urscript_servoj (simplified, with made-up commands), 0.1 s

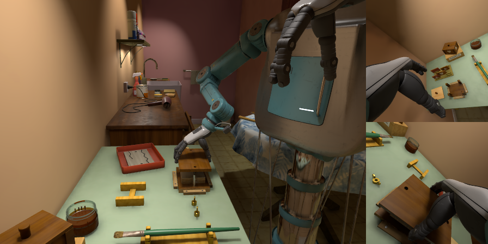R joints 29 52 -78 121 -1 -82 102, 337 -243 888, 0 0 -100, 92 -40 0, 96, tips 15 -14 122, 21 112 120, 4 110 124. L joints 68 51 -39 124 60 -106 53, 445 247 1254, 0 0 -100, -100 0 0, 96, tips 15 12 123, 21 -106 124, 4 -106 125. Torso joints 452. Base. Camera 766 469 1279, -46 -85 -28, -88 47 1
right: servoj([0.5050, 0.9080, -1.3648, 2.1092, -0.0102, -1.4334, 1.7795])
right: rq_move(0)
right: set_thumb([0.015, -0.014, 0.122])
right: set_index([0.021, 0.112, 0.120])
right: set_middle([0.004, 0.110, 0.124])
left: servoj([1.1863, 0.8876, -0.6781, 2.1723, 1.0432, -1.8452, 0.9194])
left: rq_move(0)
left: set_thumb([0.015, 0.012, 0.123])
left: set_index([0.021, -0.106, 0.124])
left: set_middle([0.004, -0.106, 0.125])
set_torso([0.452])
set_base([0.000, 0.000, 0.0000])

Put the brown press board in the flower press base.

right: servoj([0.5006, 0.9143, -1.3595, 2.1019, -0.0068, -1.4037, 1.7880])
right: rq_move(3)
right: set_thumb([0.013, 0.002, 0.125])
right: set_index([0.021, 0.097, 0.125])
right: set_middle([0.005, 0.097, 0.126])
